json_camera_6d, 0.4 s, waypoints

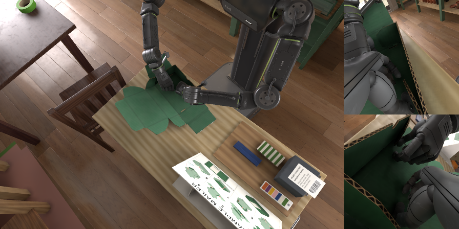R -18 -142 1231, 7 41 91, 55 74 -38, 9, tips 14 24 87, 15 55 87, 6 37 61, -8 34 54, -18 33 49. L 77 -122 1197, 29 18 94, 72 60 -34, 18, tips 13 -18 91, 14 -60 91, 5 -36 62, -8 -34 56, -18 -33 50. Base. Camera 1071, -11 -38 -92
{"right": {"position": [-0.018, -0.142, 1.231], "rotation": [0.830, -0.531, 0.172, 0.553, 0.742, -0.379], "gripper": 0.009, "thumb": [0.014, 0.024, 0.087], "index": [0.015, 0.055, 0.087], "middle": [0.006, 0.037, 0.061], "ring": [-0.008, 0.034, 0.054], "little": [-0.018, 0.033, 0.049]}, "left": {"position": [0.077, -0.122, 1.197], "rotation": [0.627, -0.778, -0.051, 0.721, 0.604, -0.340], "gripper": 0.018, "thumb": [0.013, -0.018, 0.091], "index": [0.014, -0.060, 0.091], "middle": [0.005, -0.036, 0.062], "ring": [-0.008, -0.034, 0.056], "little": [-0.018, -0.033, 0.050]}, "base": [0.000, 0.000, 0.000]}

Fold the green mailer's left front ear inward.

{"right": {"position": [-0.017, -0.139, 1.243], "rotation": [0.829, -0.534, 0.169, 0.555, 0.744, -0.372], "gripper": 0.018, "thumb": [0.014, 0.019, 0.090], "index": [0.014, 0.061, 0.092], "middle": [0.006, 0.037, 0.060], "ring": [-0.008, 0.034, 0.054], "little": [-0.018, 0.033, 0.049]}, "left": {"position": [0.072, -0.111, 1.187], "rotation": [0.579, -0.815, -0.020, 0.767, 0.553, -0.326], "gripper": 0.018, "thumb": [0.013, -0.018, 0.090], "index": [0.013, -0.060, 0.091], "middle": [0.005, -0.036, 0.062], "ring": [-0.008, -0.034, 0.055], "little": [-0.018, -0.033, 0.050]}, "base": [0.000, 0.000, 0.000]}
